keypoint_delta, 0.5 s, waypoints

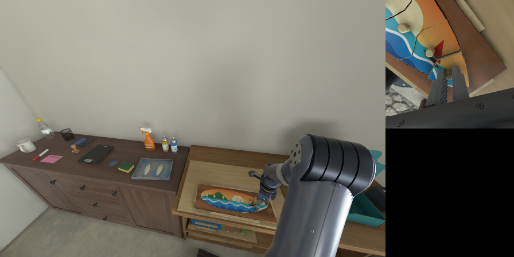R 349 676 371, -1 100 -1, 59 1 81, 11. Base. Camera 732, 0 52 85, 100 0 0

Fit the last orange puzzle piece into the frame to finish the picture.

R500512499507501509494501492 B500500500
